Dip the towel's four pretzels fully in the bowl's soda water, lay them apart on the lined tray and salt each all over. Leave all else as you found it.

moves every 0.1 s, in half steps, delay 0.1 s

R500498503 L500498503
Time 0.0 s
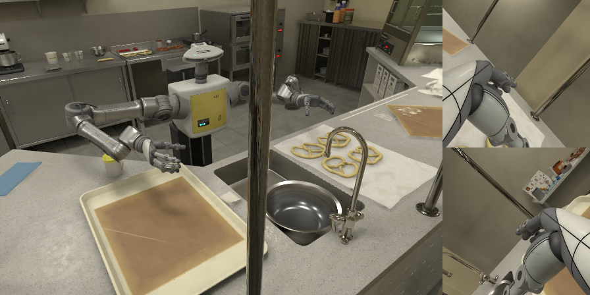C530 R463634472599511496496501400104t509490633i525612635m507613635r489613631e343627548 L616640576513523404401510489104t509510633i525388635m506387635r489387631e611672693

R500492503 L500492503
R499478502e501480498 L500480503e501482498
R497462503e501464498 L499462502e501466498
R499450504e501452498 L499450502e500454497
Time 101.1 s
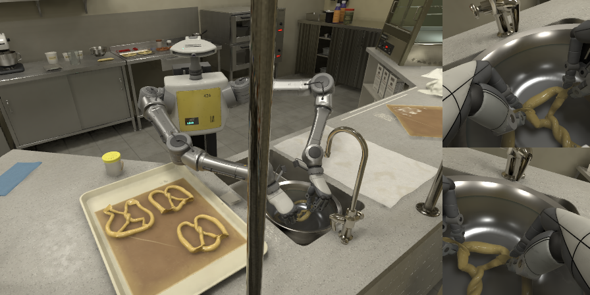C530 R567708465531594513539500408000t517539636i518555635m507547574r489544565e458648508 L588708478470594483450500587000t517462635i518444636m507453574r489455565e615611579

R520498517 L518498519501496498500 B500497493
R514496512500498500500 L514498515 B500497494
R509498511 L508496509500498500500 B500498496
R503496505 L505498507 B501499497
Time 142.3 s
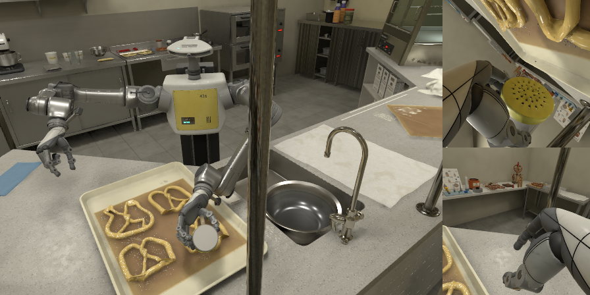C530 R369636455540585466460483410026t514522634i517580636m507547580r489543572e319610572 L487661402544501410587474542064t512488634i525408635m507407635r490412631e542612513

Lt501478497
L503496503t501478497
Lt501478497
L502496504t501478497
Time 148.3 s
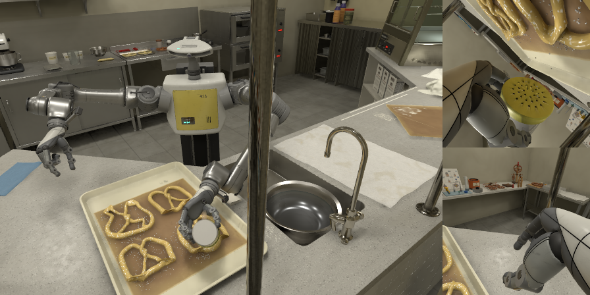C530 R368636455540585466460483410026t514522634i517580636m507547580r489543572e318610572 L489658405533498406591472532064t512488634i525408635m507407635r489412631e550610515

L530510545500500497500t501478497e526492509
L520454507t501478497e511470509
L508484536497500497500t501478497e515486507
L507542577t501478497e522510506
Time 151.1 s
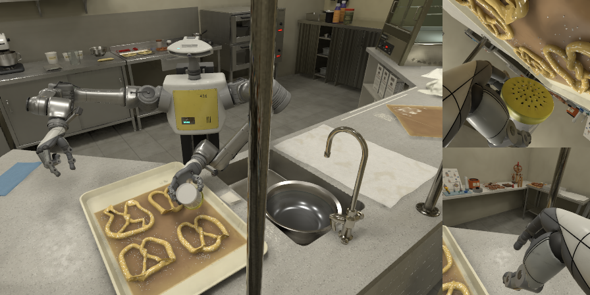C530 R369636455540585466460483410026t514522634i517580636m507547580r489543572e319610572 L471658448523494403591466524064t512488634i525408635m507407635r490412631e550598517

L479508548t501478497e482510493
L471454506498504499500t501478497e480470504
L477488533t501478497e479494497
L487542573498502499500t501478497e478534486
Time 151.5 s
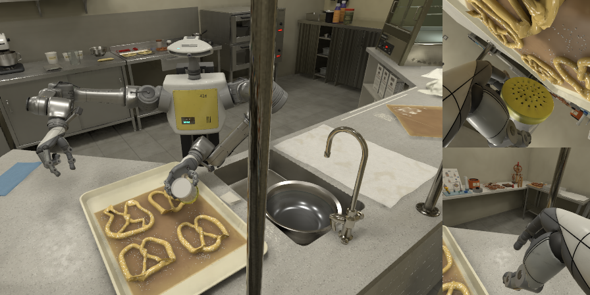C530 R369636455540585466460483410026t514522634i517580636m507547580r489543572e319610572 L466657455520493402591465522064t512488634i525408635m507407635r490412631e545597517

L482506548498504499500t501478497e480510493
L475454510t501478497e482468506
L490488536497502497500t501478497e486494498
L508542579t501478497e486536488
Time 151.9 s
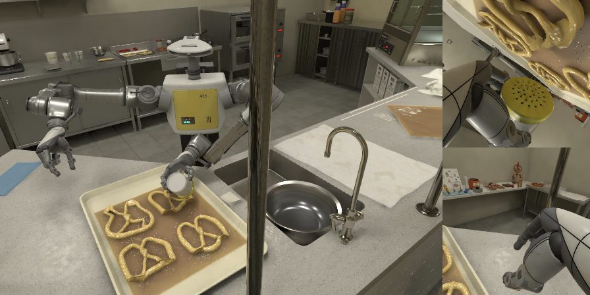C530 R369636455540585466460483410026t514522634i517580636m507547580r489543572e319610572 L462658463519492402591464520064t512488634i525408635m507407635r490412631e543597516

L507508553500502497500t501478497e494508498
L493444505498502499500t501478497e499458513
L491438486t501478497
Lt501478497
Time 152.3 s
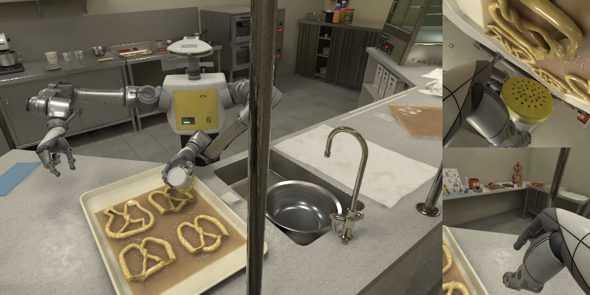C530 R369636455540585466460483410026t514522634i517580636m507547580r489543572e319610572 L461658471517491402591462519064t512488634i525408635m507407635r490412631e541596516

Lt501478497
Lt501478497
L503496503t501478497
Lt501478497
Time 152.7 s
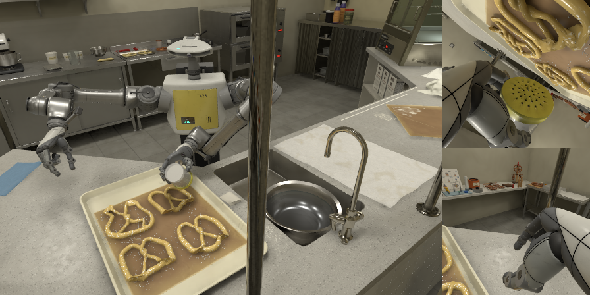C530 R368636455540585466460483410026t514522634i517580636m507547580r489543572e319610572 L461655470517491402591462519064t512488634i525408635m507407635r490412631e542593517

Lt501478497
Lt501478497
Lt501478497
Lt501478497
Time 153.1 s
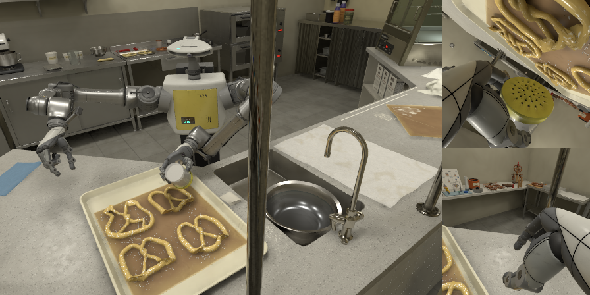C530 R368636455540585466460483410026t514522634i517580636m507547580r489543572e319610572 L461655471517491402591463519064t512488634i525408635m507407635r490412631e542593517

Lt501478497
Lt501478497
Lt501478497
L507524532498500499500t501478497
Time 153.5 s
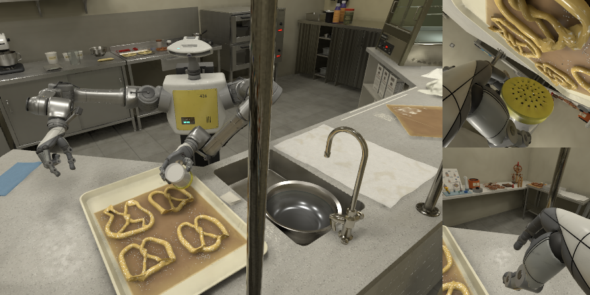C530 R369636455540585466460483410026t514522634i517580636m507547580r489543572e319610572 L461655471517491402591463519064t512488634i525408635m507407635r490412631e542593517

L513566577498502499500t501478497e479558479
L500544574t501478497
L475468523498502499500t501478497
L468460515497502497500t501478497m499508499r499502501
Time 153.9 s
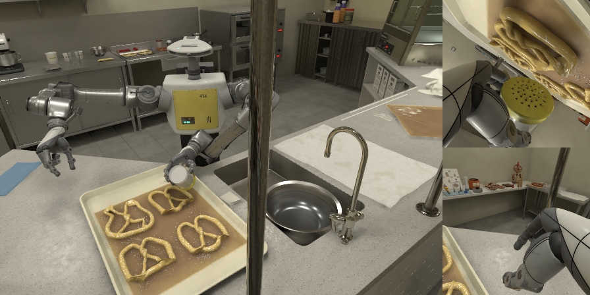C530 R369636455540585466460483410026t514522634i517580636m507547580r489543572e319610572 L461663481515491402591462518064t512488634i525408635m507407635r490412631e538601514

L483524557498504499500t501478497e458528490
L481534558t501478497r500502500
L461468508498502499500t501478497
L456460502498504499500t501478497
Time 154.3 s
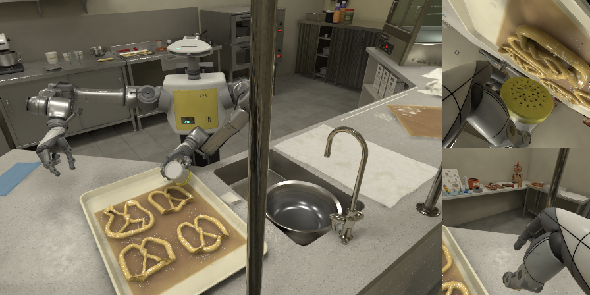C530 R368636455540585466460483410026t514522634i517580636m507547580r489543572e319610572 L456663488513490401591461516064t512488634i525407635m506407635r489412632e532602513

L472524545t501478497e454528492
L472534545500504500500t501478497e453534491
L451470492t501478497e469480505
L447460478499502502500t501478497i498514500m500508499e479472506
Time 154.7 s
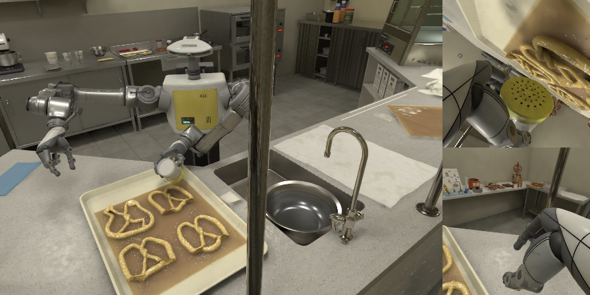C530 R368636455540585466460483410026t514522634i517580636m507547580r489543572e319610572 L446662492511490401591460514064t512487634i525407635m506407635r489411632e522600514

L470524519502504501500t501478497e467526495
L474532515502504501500t501478497e467532495
L457468460t501478497e486480507
L461460447500500503500t501478497e498474506
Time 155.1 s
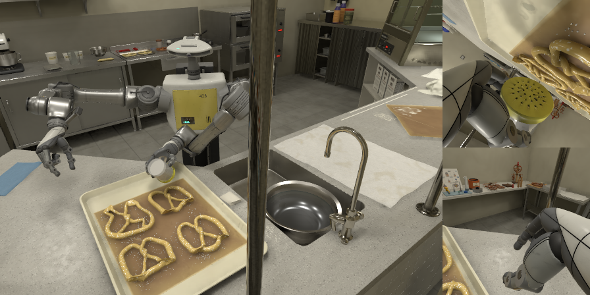C530 R369636455540585466460483410026t514522634i517580636m507547580r489543572e319610572 L438662490509490401591461512064t512487634i525407636m506407635r489411632e517601514

L488524487t501478497e491526495
L499532489502502504500t501478497i499514499e501530493
L491468440500500503500t501478497e515480505
L503458439500498503500t501478497
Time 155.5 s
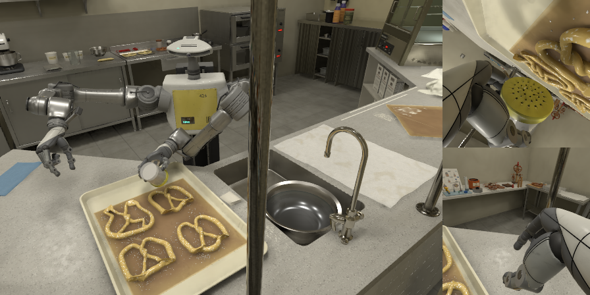C530 R368636455540585466460483410026t514522634i517580636m507547580r489543572e319610572 L434663485509491401592462512064t512487634i525407636m506407635r489411632e516604513

L535522490502498501500t501478497
L545534500502498501500t501478497
L526468451499496502500t501478497e530476505
L523458449499496502500t500478497
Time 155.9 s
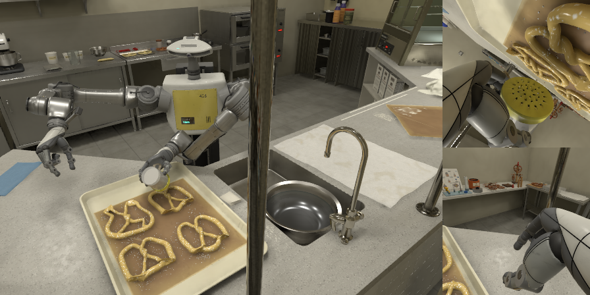C530 R368636455540585466460483410026t514522634i517580636m507547580r489543572e319610572 L438663478511492401592463513064t512487634i525407636m506407635r489411632e522604513

L544522504t500478497
L542534510502498501500t500478497
L509470453t500478497e513480506
L500458442499496502500t500478497
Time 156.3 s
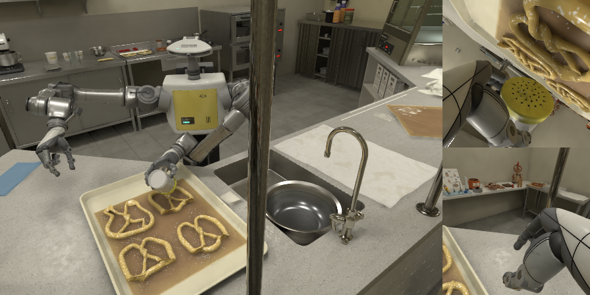C530 R368636455540585466460483410026t514522634i517580636m507547580r489543572e319610572 L445663473513492401592464515064t512487634i525407636m506407635r489411632e529603513

L524522494t500478497
L542534507502498501500t500478497
L537470466502496501500t500478497e533478508
L531458461t500478497e526468509
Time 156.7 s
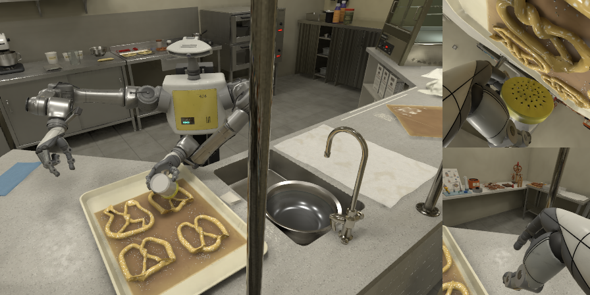C530 R368636455540585466460483410026t514522634i517580636m507547580r489543572e319610572 L449662466515493401592464517064t512487634i525407636m506407635r489411632e534600514

L533522502t500478497e518518497
L517534499502498501500t500478497e505528494
L486470446500498503500t500478497e493490502
L472458441t500478497e480486501
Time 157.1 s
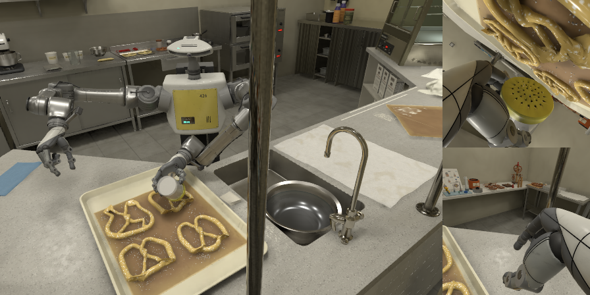C530 R369636455540585466460483410026t514522634i517580636m507547580r489543572e318610572 L454663463517494402592465518064t512487634i525407636m506407635r489411632e537602514

L478522494500500503500t500478497e477532490
L473534506t500478497e472534489
L457470460500504503500t500478497e466494500
L453458459t500478497
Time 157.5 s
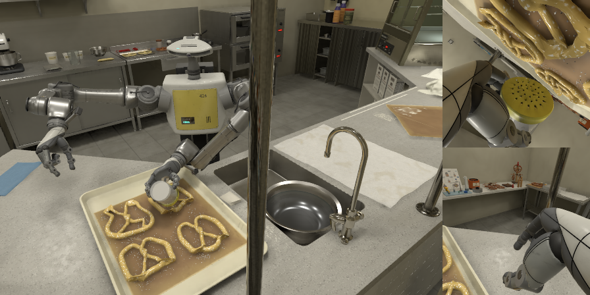C530 R369636455540585466460483410026t514522634i517580636m507547580r489543572e319610572 L447662455518494402592466519064t512488634i525407636m506407635r489411632e530602513

L464522514t500478497
L483560544502502501500t500478497
L498536530t500478497
L503504508t500478497
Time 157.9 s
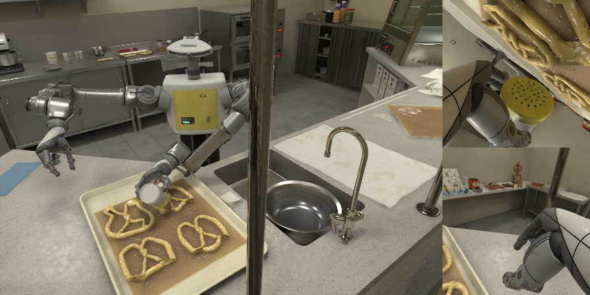C530 R368636455540585466460483410026t514522634i517580636m507547580r489543572e319610572 L440665455516495401593467517064t512487634i525407636m506407635r489411632e526607512

Lt500478497
Lt500478497
Lt500478497
Lt500478497
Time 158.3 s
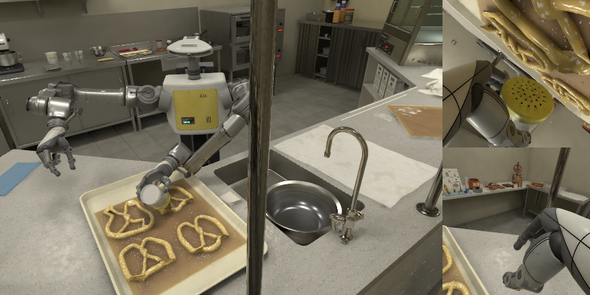C530 R369636455540585466460483410026t514522634i517580636m507547580r489543572e319610572 L441666455516495401593467517064t512488634i525407636m506407635r489411632e526608512

L502496501t499478497
Lt499478497
Lt499478497
L500498503t499478497
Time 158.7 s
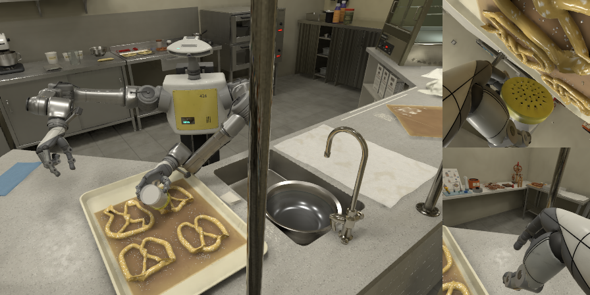C530 R368636455540585466460483410026t514522634i517580636m507547580r489543572e319610572 L440666455516495401593467517064t512488634i525407636m506407635r489411632e526608512

Lt499478497
Lt499478497
L495482496t499478497e493488502
L476444476500502500500t499478497e481464507
